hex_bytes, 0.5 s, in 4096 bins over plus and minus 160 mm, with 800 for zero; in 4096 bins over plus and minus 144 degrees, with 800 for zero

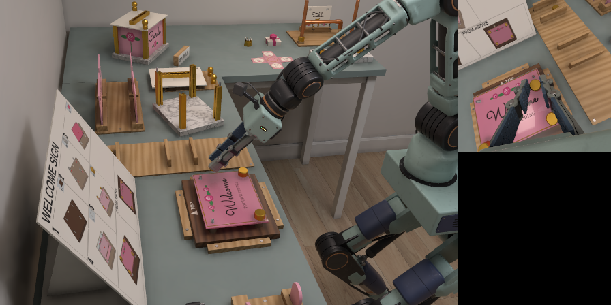R 12 662 930, -61 79 0, -2 -1 100, 24. Base. Camera 761, 3 57 82, 100 -6 0

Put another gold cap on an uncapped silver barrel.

89A7DE8E9800800800E97800800800
